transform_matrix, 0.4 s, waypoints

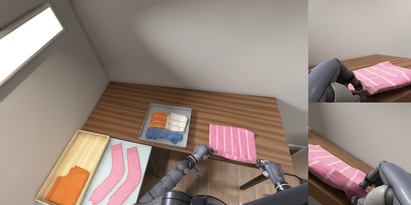R 396 -177 25, 54 26 -80, 80 13 59, 0, tips 16 39 123, 17 54 124, 6 45 62, -10 43 56, -22 42 51. L 416 61 26, 29 -71 -64, -81 16 -56, 0, tips 13 -43 122, 17 -52 124, 6 -45 63, -10 -43 56, -22 -42 51. Base. Camera 54 213 972, 58 24 -78, 21 -97 -14
right matrix: -0.253 0.801 0.542 0.396 0.957 0.126 0.261 -0.177 0.141 0.585 -0.799 0.025; gripper: 0.000; thumb: 0.016 0.039 0.123; index: 0.017 0.054 0.124; middle: 0.006 0.045 0.062; ring: -0.010 0.043 0.056; little: -0.022 0.042 0.051
left matrix: -0.501 -0.815 0.291 0.416 -0.681 0.164 -0.714 0.061 0.534 -0.556 -0.637 0.026; gripper: 0.000; thumb: 0.013 -0.043 0.122; index: 0.017 -0.052 0.124; middle: 0.006 -0.045 0.063; ring: -0.010 -0.043 0.056; little: -0.022 -0.042 0.051
base: 0.000 0.000 0.000

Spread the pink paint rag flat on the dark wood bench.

right matrix: -0.258 0.781 0.569 0.380 0.956 0.120 0.267 -0.174 0.140 0.613 -0.778 0.024; thumb: 0.019 0.067 0.110; index: 0.022 0.027 0.110; middle: 0.006 0.045 0.063; little: -0.022 0.041 0.051
left matrix: -0.478 -0.813 0.332 0.413 -0.731 0.159 -0.663 0.063 0.487 -0.560 -0.671 0.026; thumb: 0.019 -0.067 0.111; index: 0.021 -0.028 0.111; ring: -0.011 -0.043 0.056
